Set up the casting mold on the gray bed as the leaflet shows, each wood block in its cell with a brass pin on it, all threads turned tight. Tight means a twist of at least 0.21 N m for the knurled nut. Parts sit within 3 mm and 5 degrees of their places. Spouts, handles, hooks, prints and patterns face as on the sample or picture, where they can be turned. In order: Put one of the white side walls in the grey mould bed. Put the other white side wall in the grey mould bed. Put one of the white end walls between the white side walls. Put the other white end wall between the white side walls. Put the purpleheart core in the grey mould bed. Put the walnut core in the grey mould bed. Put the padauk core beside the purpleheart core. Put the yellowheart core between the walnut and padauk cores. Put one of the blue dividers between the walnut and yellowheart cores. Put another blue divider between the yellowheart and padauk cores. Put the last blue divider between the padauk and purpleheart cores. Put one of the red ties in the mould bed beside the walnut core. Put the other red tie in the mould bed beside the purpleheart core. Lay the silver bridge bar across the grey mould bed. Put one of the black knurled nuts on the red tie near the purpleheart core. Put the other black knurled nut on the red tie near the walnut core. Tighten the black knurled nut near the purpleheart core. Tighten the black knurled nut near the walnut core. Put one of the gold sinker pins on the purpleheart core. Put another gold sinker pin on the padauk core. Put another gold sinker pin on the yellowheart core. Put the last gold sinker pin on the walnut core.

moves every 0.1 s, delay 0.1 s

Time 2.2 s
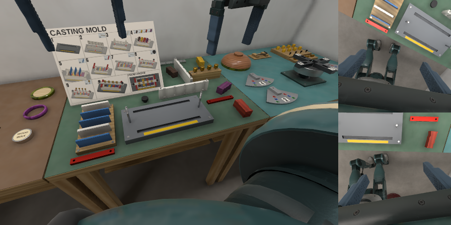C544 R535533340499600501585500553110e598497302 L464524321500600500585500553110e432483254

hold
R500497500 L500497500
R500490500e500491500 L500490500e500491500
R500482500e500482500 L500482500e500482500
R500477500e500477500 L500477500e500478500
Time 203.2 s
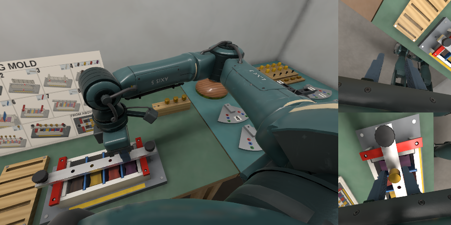C544 R470593306501600499531499405032e535544342 L394560253500600500575500566042e375526183

hold
hold
R500494500
R500486500
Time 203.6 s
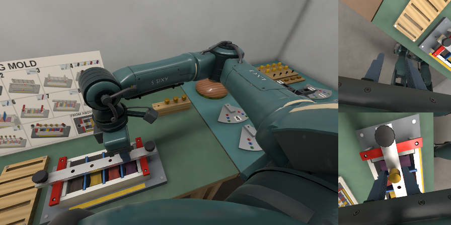C544 R470593306501600499531499405032e535544342 L394560253500600500575500566042e375526183

R500474500
R501467502
R504473510
R508485521500500500510
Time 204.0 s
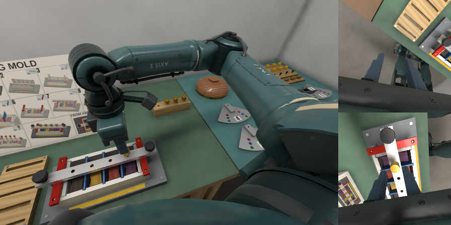C544 R470582307500600499531499405032e535539342 L394560253500600500575500566042e375526183

R514496535
R518504545 L500500500
R521508552
R522508554
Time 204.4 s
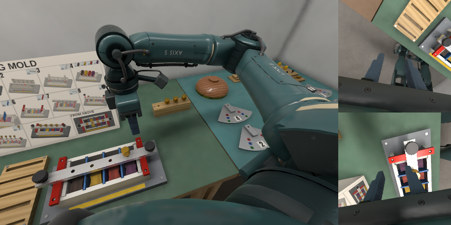C544 R476581323500600499531499405042e545538343 L394560252500600500575500566042e375526182

R522508555
R522508554
R523508555
R522508555e516499497
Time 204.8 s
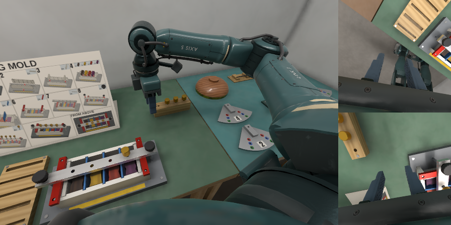C544 R486584347500600499531499405042e559541342 L394560252500600500575500566042e375526182

R522508554
R520508551
R516512540500499500500
R512515529
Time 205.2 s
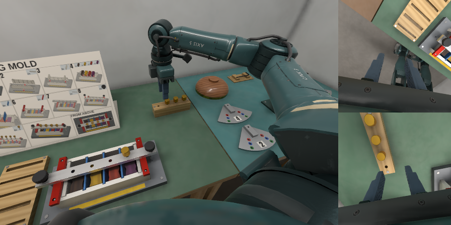C544 R496588370500600499531499405042e564541341 L394560252500600500575500566042e375526182

R506516516
R501514505
R500509500
hold
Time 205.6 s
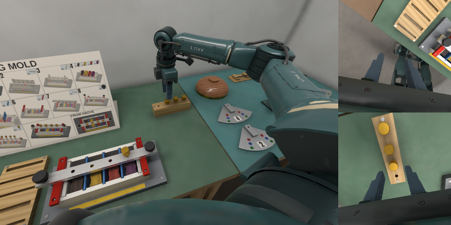C544 R498594375500600499532499405042e564544341 L394560252500600500575500566042e375526182

R500500500
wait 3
R499505501
R499511501500501500500
R500518501
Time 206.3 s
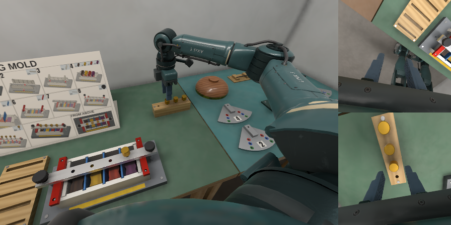C544 R498595376500600499532499405042e564544341 L394560252500600500575500566042e375526183

R500522501501501500500
R500520500501500500500
R500514500
R500506500
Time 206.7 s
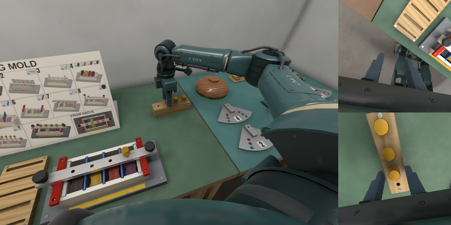C544 R498604376500600500531500405042e564547340 L394560252500600500575500566042e375526182

hold
hold
R500500500500500500460
R500500500500500500460
R500500500500500500460
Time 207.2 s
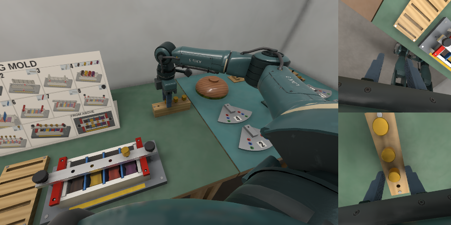C544 R498605376500600500531500405040e564548340 L394560252500600500575500566042e375526182

hold
hold
hold
hold
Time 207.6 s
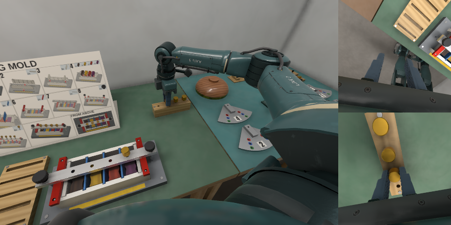C544 R498605376500600500531500405021e564548340 L394560252500600500575500566042e375526182

hold
R499493500
R499484500
R500469500
R500458499
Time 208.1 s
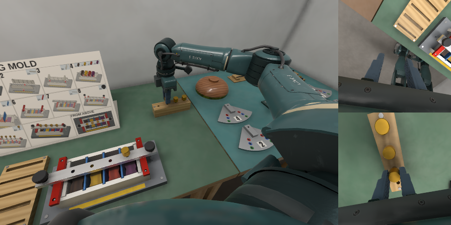C544 R498601376500600500531500405021e564547340 L394560252500600500575500566042e375526182

R497459494
R492468486
R484479471
R477486457
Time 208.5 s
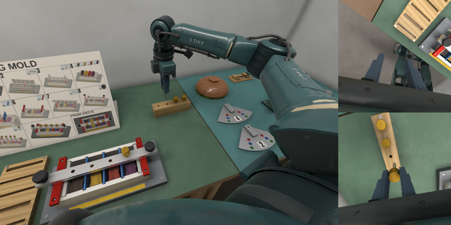C544 R495585372500600500531500405021e563541341 L394560252500600500575500566042e375526182

R473490449e488494502 Le500500499
R471490446e483493503
R470490444
R471490444
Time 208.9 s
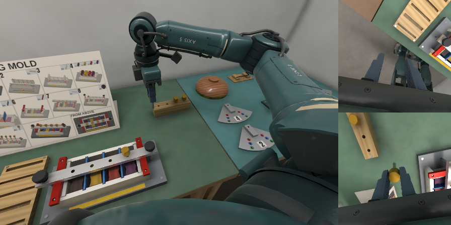C544 R485581352500600500531500405021e558539342 L394560252500600500575500566042e375526182

R471490445
R471490445
R471490446
R471490446
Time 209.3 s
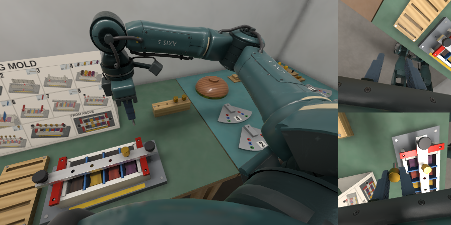C544 R471576325501600500531500405021e544536343 L394560252500600500575500566042e375526182

R473491450
R477495457
R485507472
R492519484
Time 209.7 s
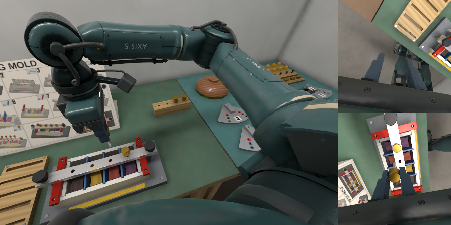C544 R460573305501600500531500405021e526533340 L394560252500600500575500566042e375526183

R497522494500500501500
R499518498e500505500
R500510500
hold
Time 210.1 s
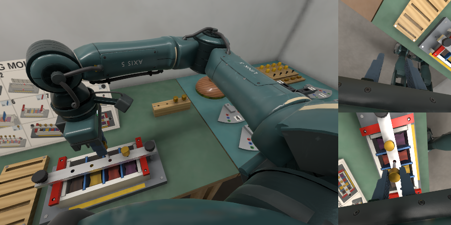C544 R458581302500600500531500405021e522536339 L394560252500600500575500566042e375526182

hold
hold
R499502500500500499500
R498504500
R499505500499500499500
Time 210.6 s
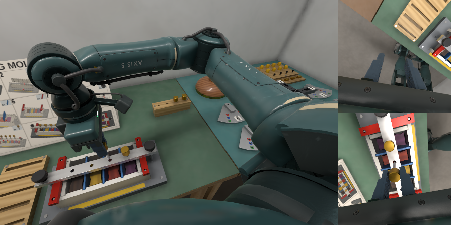C544 R458582302500600500531500405021e522536339 L394560252500600500575500566042e375526183

R501505500
R502505501
R502505500
R501505500
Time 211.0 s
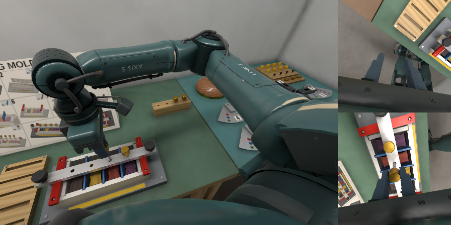C544 R458584302501600499531499405021e522537339 L394560252500600500575500566042e375526183

R500506500
hold
R500501500
hold
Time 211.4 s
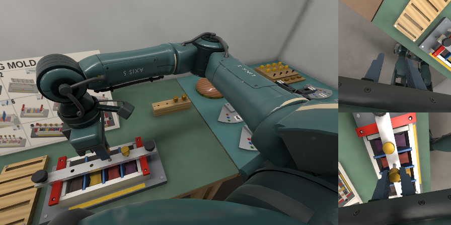C544 R459586302501600499531498405021e523538340 L394560252500600500575500566042e375526183

hold
R500507500
R500515500
R500516500
R500512500
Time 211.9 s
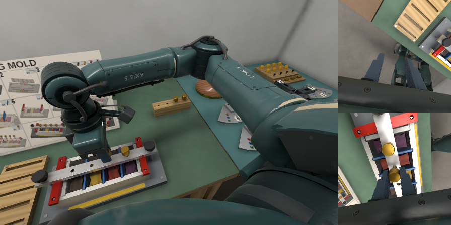C544 R459590302501600499531499405021e523540340 L394560252500600500575500566042e375526183

R500506500
R500503500500500500511
hold
hold
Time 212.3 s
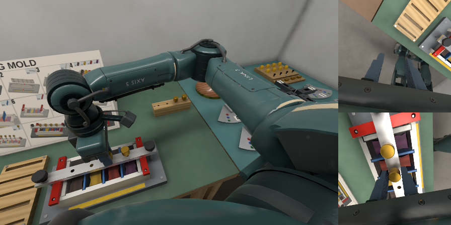C544 R458593303501600499531499405026e523542340 L394560252500600500575500566042e375526183

hold
hold
hold
hold
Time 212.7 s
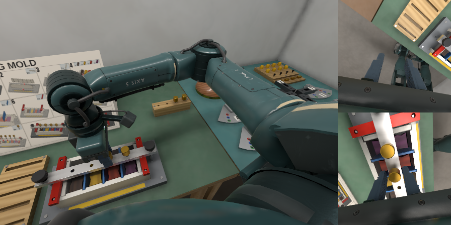C544 R458593303501600499531499405032e523542340 L394560252500600500575500566042e375526183

hold
hold
hold
hold
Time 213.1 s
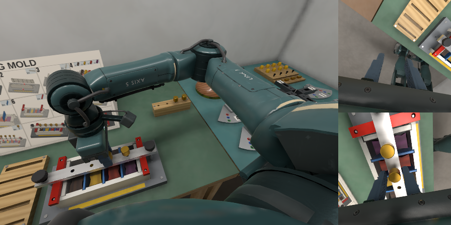C544 R458593303501600499531499405032e523542340 L394560252500600500575500566042e375526183

hold
R500493500
R500485500
R500474501
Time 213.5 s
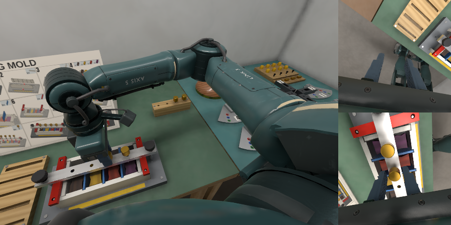C544 R459592302501600499531498405032e523541340 L394560252500600500575500566042e375526183

R501467502
R507473510
R513485521501500500510
R521496534
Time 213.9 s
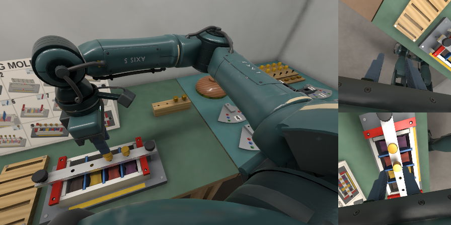C544 R461579306501600499531499405032e524536340 L394560252500600500575500566042e375526183

R528503543500500500500
R531507548
R532507551
R533507551
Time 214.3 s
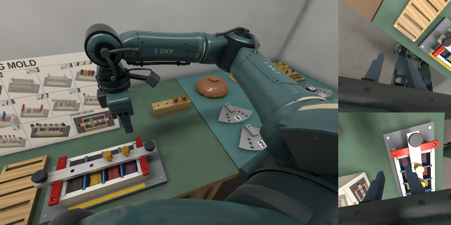C544 R471580321501600499531499405042e541537343 L394560252500600500575500566042e375526182

R533507551
R533507552
R532507551
R532506551
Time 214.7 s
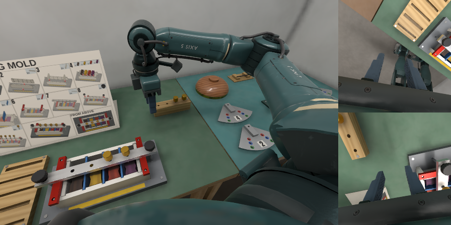C544 R485583344500600499531499405042e559540342 L394560252500600500575500566042e375526182

R532506550e522499495
R532507550500500500500e517498495
R530507547
R525511539
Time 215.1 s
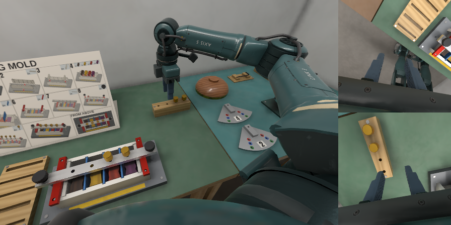C544 R501587368500600499531499405042e568541340 L394560252500600500575500566042e375526182

R517515527500499500500
R509516515
R503514505
R500509500
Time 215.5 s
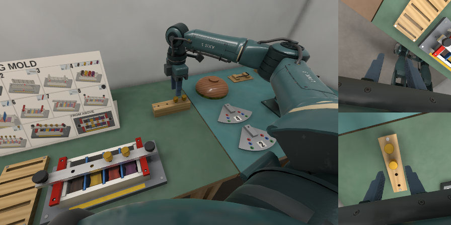C544 R508592378500600499531499405042e570543339 L394560252500600500575500566042e375526182

hold
R500500500
hold
R500501500
R499505501
R499510501501501500500
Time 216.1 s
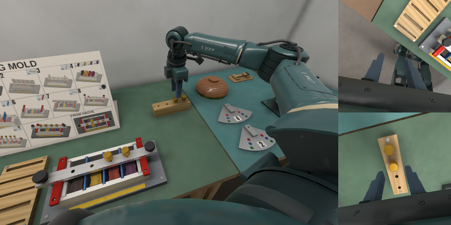C544 R508594379500600499531499405042e570543339 L394560252500600500575500566042e375526182

R500517501
R500522501
R500520501
R500514500
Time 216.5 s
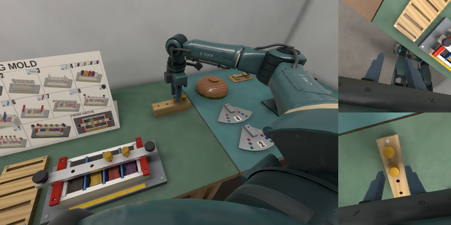C544 R508601379500600500530500405042e570546339 L394560252500600500575500566042e375526182

R500506500
hold
hold
R500500500500500500460
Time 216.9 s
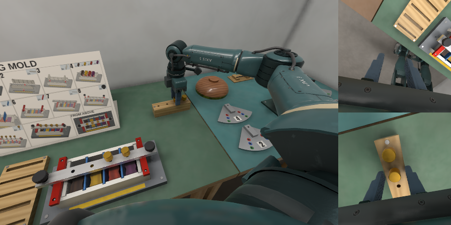C544 R508605379500600500531500405042e570547339 L394560252500600500575500566042e375526182

R500500499500500500460
R500500499500500500463
R500500500
hold
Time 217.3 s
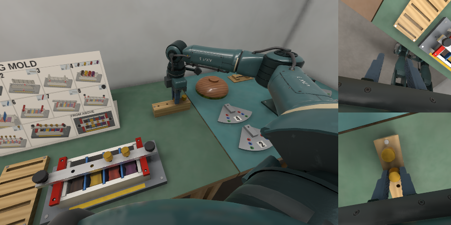C544 R508605379500600500531500405021e570547339 L394560252500600500575500566042e375526182

hold
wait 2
R500494500
R500485500
R500470501
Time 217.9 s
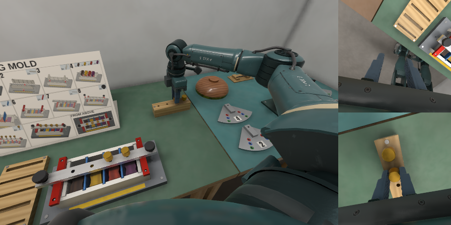C544 R508604379500600500531500405021e570547339 L394560252500600500575500566042e375526182

R500458501
R499454499
R497456495
R489469486
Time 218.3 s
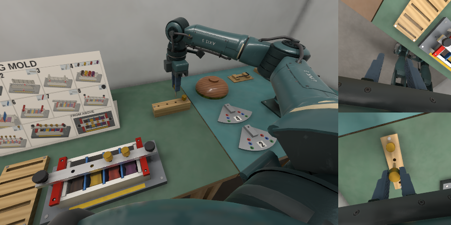C544 R507588379500600500531500405021e570542339 L394560252500600500575500566042e375526182

R481483475
R473491464
R467494455e485496504
R464495452500500500500e480495505
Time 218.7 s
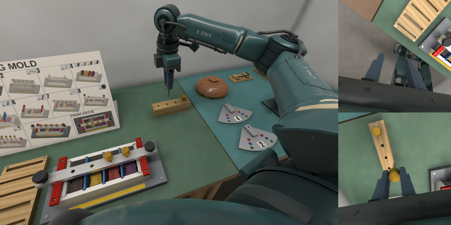C544 R500579369500600500531500405021e567539340 L394560252500600500575500566042e375526182

R464495452e476494505
R464495451
R463495450
R463494451
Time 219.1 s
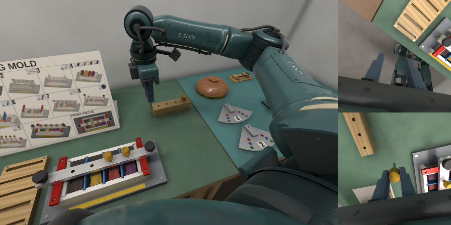C544 R482576345501600500531500405021e557536342 L394560252500600500575500566042e375526182

R464494452
R464494452500500501500
R464495451
R464495451
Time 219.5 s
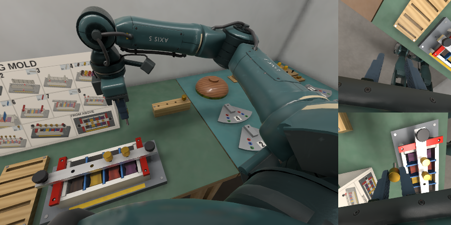C544 R466574324500600500531500405021e539534343 L394560252500600500575500566042e375526182

R464495452
R467496457500500500500
R472499462
R482510475
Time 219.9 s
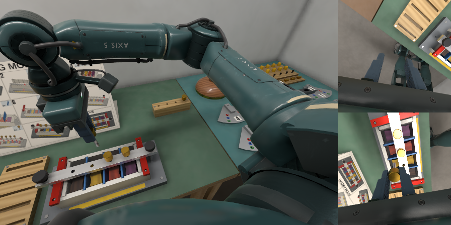C544 R451572304501600500531500405021e519532338 L394560252500600500575500566042e375526183

R491521487
R496522495
R499517499
R500509500
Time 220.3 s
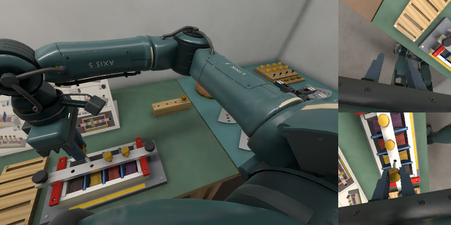C544 R447579299501600500531500405021e511534335 L394560252500600500575500566042e375526182

hold
hold
hold
R499502500
R498505499499500499500
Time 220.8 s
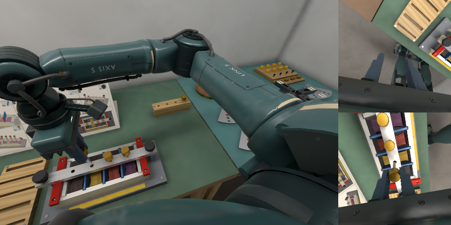C544 R447582299500600500531500405021e511536335 L394560252500600500575500566042e375526182

R499506499
R501505500
R502504500
R502504500
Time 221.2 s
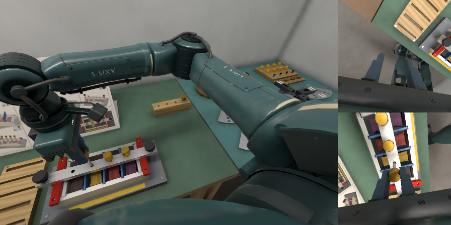C544 R447584299501600499531499405021e511537335 L394560252500600500575500566042e375526182

R501506500
R500506500
R500504500
hold
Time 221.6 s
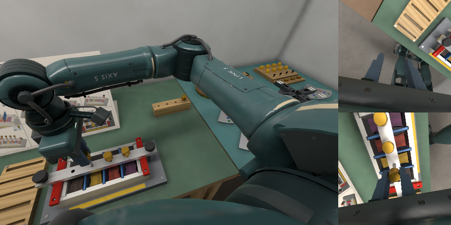C544 R447586299501600499531499405021e512538335 L394560252500600500575500566042e375526182

R500500500
hold
R500501500
R500507500
R500514500
R500515500
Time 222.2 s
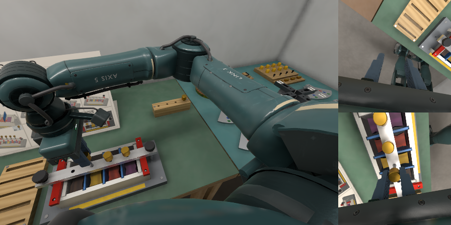C544 R447588299501600500531499405021e511539335 L394560252500600500575500566042e375526182

R500512500
R500507500
R500503500500500500511
hold
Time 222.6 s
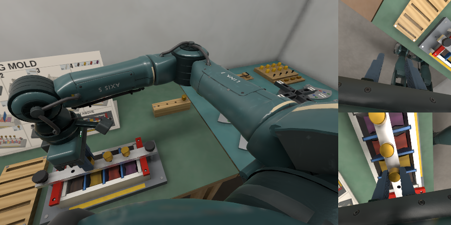C544 R447593299501600500531499405021e511542335 L394560252500600500575500566042e375526182

R500500500
hold
hold
hold
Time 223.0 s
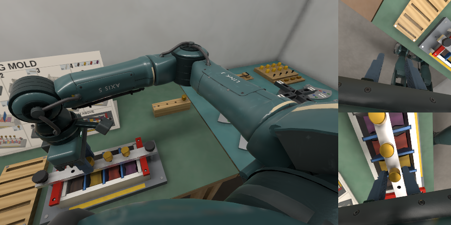C544 R447593299501600499531499405032e511542335 L394560252500600500575500566042e375526182

hold
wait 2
R500493500
R500484500
R501473501
